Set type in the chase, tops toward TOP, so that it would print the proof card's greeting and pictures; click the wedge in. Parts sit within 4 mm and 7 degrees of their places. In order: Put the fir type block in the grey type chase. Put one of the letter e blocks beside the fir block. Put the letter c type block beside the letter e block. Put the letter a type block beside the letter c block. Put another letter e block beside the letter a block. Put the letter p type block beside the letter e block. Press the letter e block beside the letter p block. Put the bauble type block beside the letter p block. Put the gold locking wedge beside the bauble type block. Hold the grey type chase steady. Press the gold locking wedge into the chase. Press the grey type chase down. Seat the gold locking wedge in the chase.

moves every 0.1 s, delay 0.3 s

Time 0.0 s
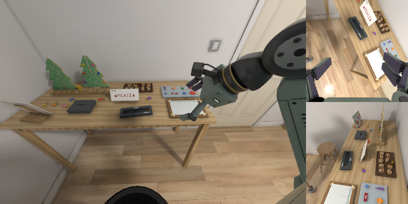C540 R534555317464579550540465585120e588579245

hold
B503501498
B512503491
B525505482
B538508474
B548510467
B556511462
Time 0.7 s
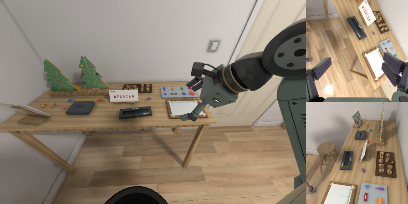C539 R534554317464579550540465585120e588580245

B561512458
B563512456
B563512455
B561512457
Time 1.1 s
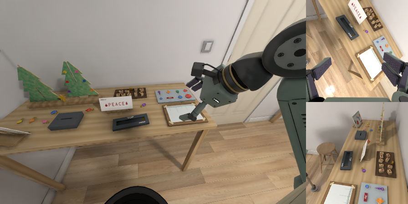C539 R534555317464579550540465585120e588579245

B555511462
B548510467
B537508474
B524505483
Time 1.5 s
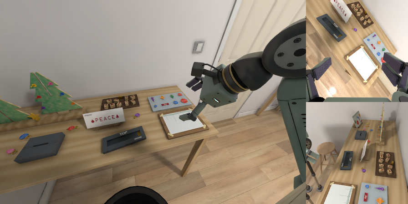C540 R534555317464579549540465585120e588579245

B512502491
hold
hold
hold
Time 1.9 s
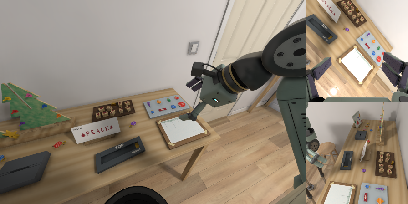C540 R534555317464579549540465585120e588579244

hold
hold
hold
R496500502499500496460e500486494
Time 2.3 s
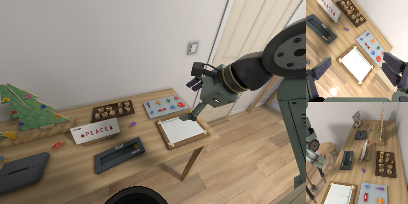C540 R534555317464579550540465585120e588579245

R490500505498500490460e499468491
R477500511497498479460e495447506
R462501518497496469460e485424524
R448501525498491467460e475418537
R441500528499487473460e469436556
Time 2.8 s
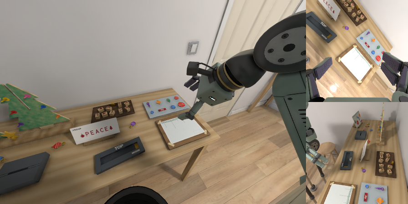C539 R531555319472583548536463586111e587567244

R437500529501485485460e469469573
R434500531502485495460e471492576
R435500531502486502460e470498564
R435500530502486504468e468497554
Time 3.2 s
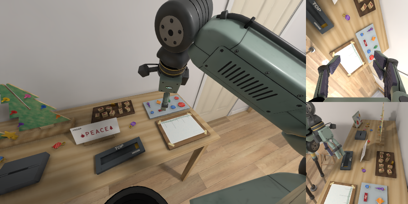C539 R509555330503590543505457590075e575540267

R436501529502486503500e465499550
R434504530503486503500
R435513530502487503500
R435523530501487502500e459514546
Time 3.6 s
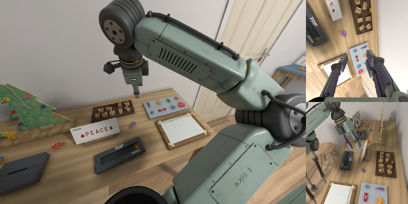C539 R481555343494589545487455588039e561538292

R435535530495487499500e449523551
R436544529487487495500
R440548527478488490500
R447547523474490487500e418512533
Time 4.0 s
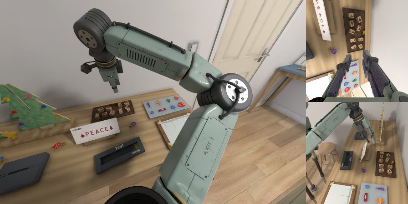C539 R454562355484589543471454584029e542542312

R460544517477492488500e428511522
R475538510484495492500
R489526505492498496500
R497514502498499499500
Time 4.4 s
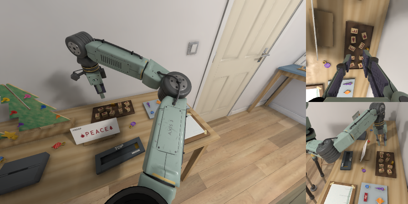C540 R431581366495599511453488587029e511548326

R500506500
R500503500
hold
hold
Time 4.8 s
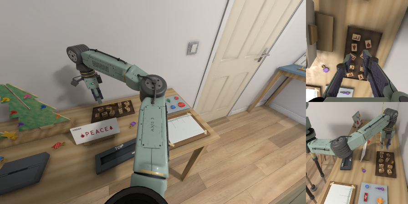C540 R426590368500600500450500586029e504551328

R500502499
R500507498
R501519496
R502529494
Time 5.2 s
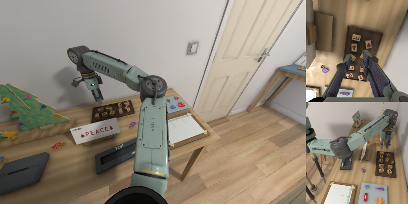C540 R426590368500600500450500586029e505552329

R502534494e510514503
R501532495e509512502
R500523497
R500512499
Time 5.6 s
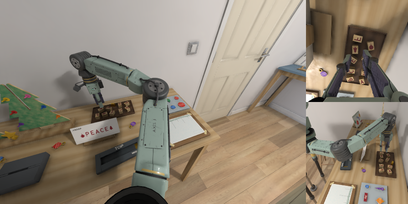C540 R427598366500600500450500586029e507555329

R500505500
hold
hold
R500506500
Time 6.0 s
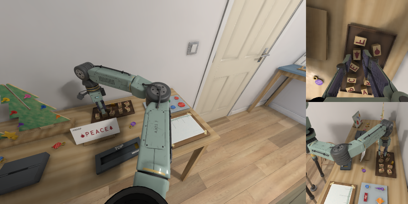C540 R427608365500600500450500586029e509560330

R500512500
R500514500499500500500
R500511500499500500489
R500507500
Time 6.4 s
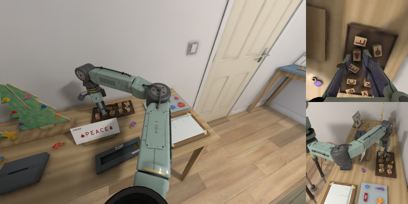C539 R427610365500600500450500586029e510561330

R500504500
hold
hold
hold
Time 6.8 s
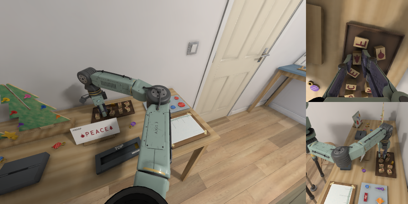C540 R427614365500600499450500586022e510563331

R500501501500500500495
hold
hold
hold
R501491500
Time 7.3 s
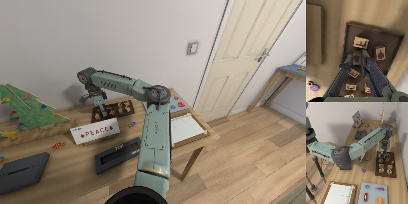C539 R427614365500600499450501586021e510563331

R501478500e499486497
R500457500501500500500e496476495
R500443497502498501500e497472493
R503440487507492504500e512471490
R509448475513484506500e531476487
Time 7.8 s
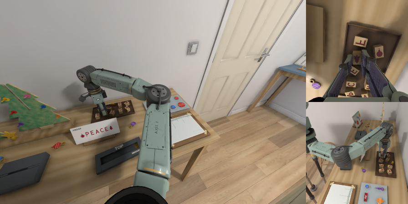C540 R427607365500600500450500586021e509558330

R515467458517473506500e547487485
R518487445518465505500e553499484
R520498436513460500500e545507487
R523502430506456494500e532510491
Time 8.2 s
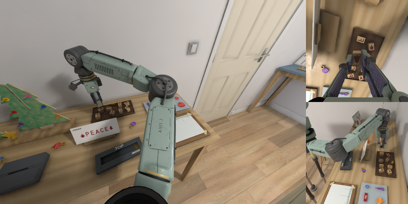C540 R429584358492599514436485576021e520548324

R524510429498456489500e518513497
R524520428492455486500e507515502
R523531432485458484500e500508503
R522540436480460483500e491511507
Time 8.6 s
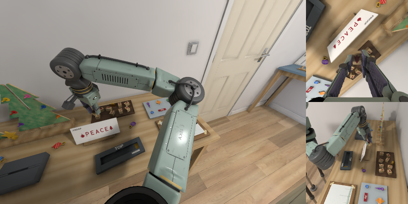C539 R438583330483596522405478523021e535552320

R516541451481469485500e490509508
R510536470485480490500e492505505
R505525485491491495500
R502514494
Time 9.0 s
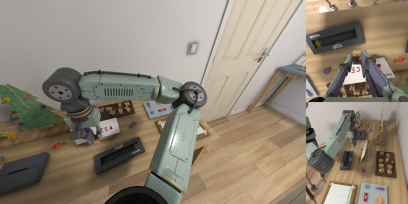C539 R447597302499600496405498468021e534556322

R500505499
R500501500500500500500
hold
hold
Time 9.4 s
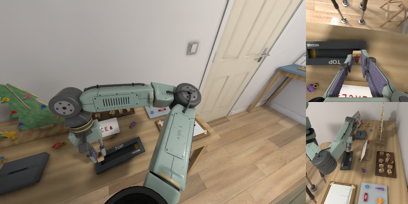C540 R449606296507599486410500457021e533557323

R502501500
R504503500
R504506500500499500500
R502509500
R500510500
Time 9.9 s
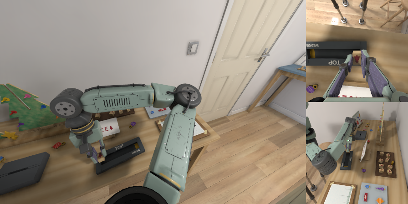C540 R450606297507599486410500457021e534558323

R500509500
R499506501
R499504501501500500500
R500504499506500503500
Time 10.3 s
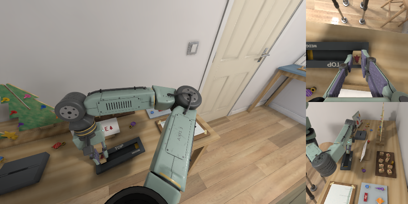C540 R450610296507599486410500456021e534560323

R500505498511500506500
R500505498510500506500
R499505498506500504500
R499503499503500501500
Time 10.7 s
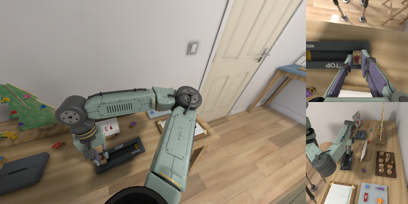C539 R450612296503600494410500456021e536559322

hold
hold
R500501500500500501510
R500501500500500501506
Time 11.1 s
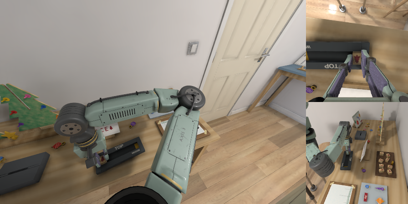C539 R450613295500600500410500456021e536558322

hold
hold
hold
hold
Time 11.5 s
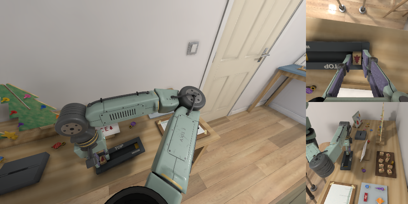C540 R450613295500600500410499456027e537559322

R500490500
R500477500
R500460501e498479494
R500447503502499500512
R498443512506496504500
R496449524512491508500
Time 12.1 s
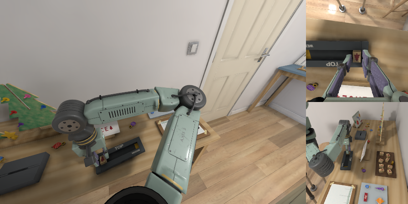C540 R450607295499600500410499456027e537555320

R493467541520485511500
R491486554526480512500e518521497
R490497561525478506500e516523499
R491499564522478500500e509521501
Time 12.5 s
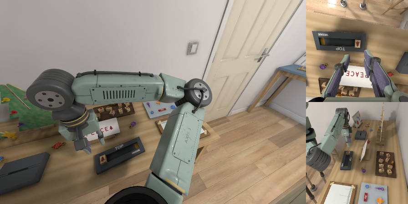C539 R449585303491599512415499447039e539551318

R491501562516478494500e501516504
R491504563511478490500e495513507
R491514563503478486500e487508510
R491525563495477483500
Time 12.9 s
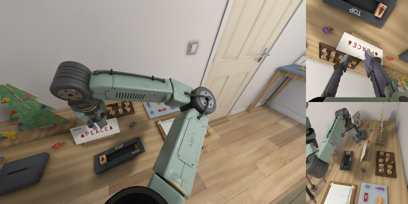C539 R445583328477590537435515425039e543559318

R492537559484477481500
R493545551477479481500e456500518
R496544537479485485500e459498514
R498536523486491491500e471506510
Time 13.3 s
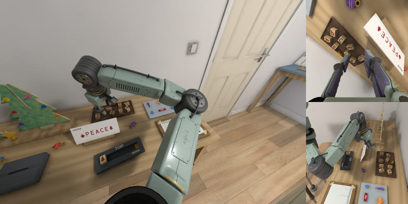C539 R442590354485594529467523408039e533563324

R499525511493495496500e487509505
R500514504e496504502
Re501502500
R500502500
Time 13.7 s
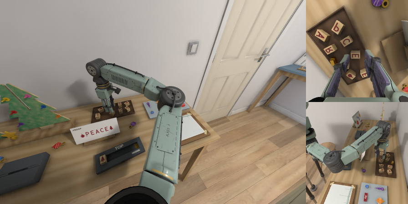C540 R440606367499600500488500401039e520564329

R500501500
hold
R500501500
R500506500
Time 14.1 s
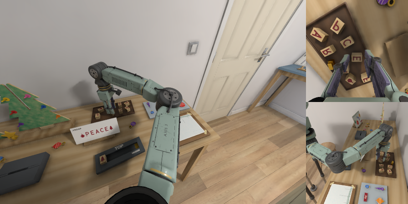C540 R440608368500600500489500401039e520565329

R501511500
R501512501
R501511500500501500488
R500507500
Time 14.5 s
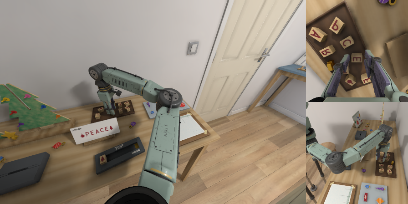C540 R440610368500600500489500401039e521566329

R500504500500500500500
hold
hold
R500491500500500500496
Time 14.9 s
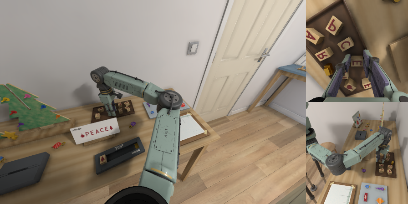C539 R441614368500600500488500401031e521568329

R500478500
R500458500e496466495
R500445497502499501500e498455491
R503440487509497504500e515460485
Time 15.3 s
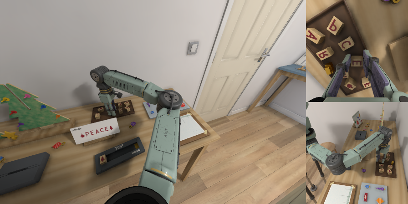C540 R441609368500600500488500401031e521566329

R507448475516494507500e533473481
R511468461521490508500e548486477
R514486448523488508500e555498474
R517497439519486506500e551504474
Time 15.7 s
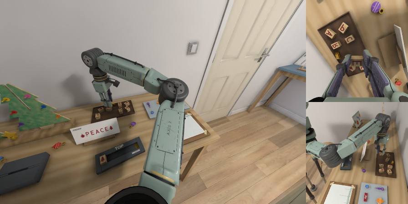C540 R442587363494599513492512401031e527551323

R518500432512484502500e541505477
R519502429505483497500e527503482
R520505428499484494500e516501487
R520510429492484490500e507500495
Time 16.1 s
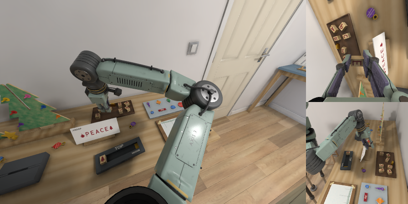C540 R448583338481591538510540409031e547550312

R518517434486485487500e496499503
R514521448485488487500e491501507
R509521467488493490500e491503508
R506517482492496494500e495505506
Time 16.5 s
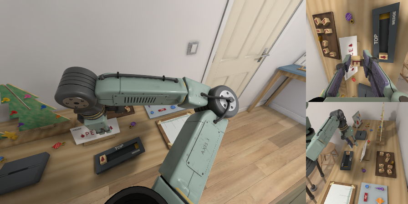C539 R456587308485595527535530411031e551550309

R502509494
R500504498
R500502500499500500500
R500501500
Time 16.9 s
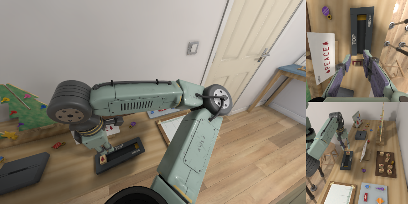C540 R459593299493599515543517411031e549551311

hold
hold
R500503500e500502500
R500510500e500509500
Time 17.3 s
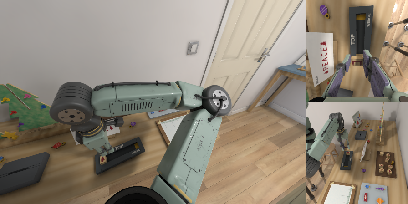C540 R459594299493599514543516411031e549552311

R500519500e500517500
R500524500e500521500
R500522500e500521500
R500519500e499520500
R500512501e499516499
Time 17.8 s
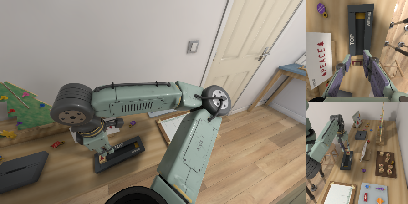C540 R459595299493599514544516411031e549553311

hold
R500500500
hold
hold
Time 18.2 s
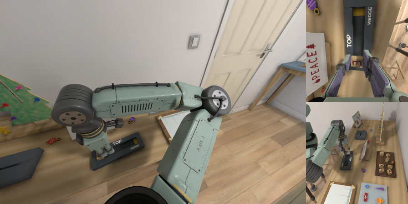C540 R459594299493599514543516411031e549552311

hold
R500505500
R500510500
R500511500
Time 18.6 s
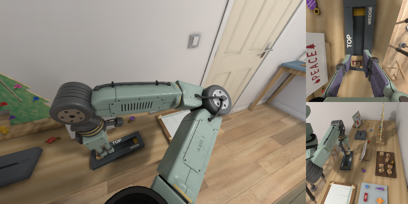C540 R459594299493599514543516411031e549551311

R500509499501500500500
R500506499
R500504499499500499500
R498504501494500497500
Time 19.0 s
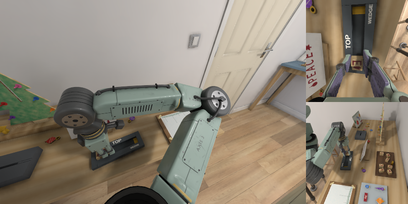C540 R459598299493599514543516411031e549553312

R497505502489500495500
R496506502490500495500
R497505501494501496500
R499503500
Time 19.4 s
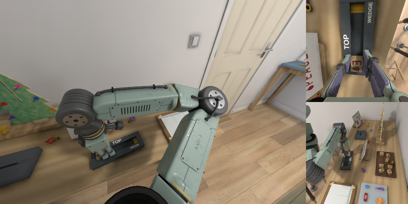C539 R458600299497600506544507411031e547554314

R500502500499500500500
hold
hold
R500502500500500500510
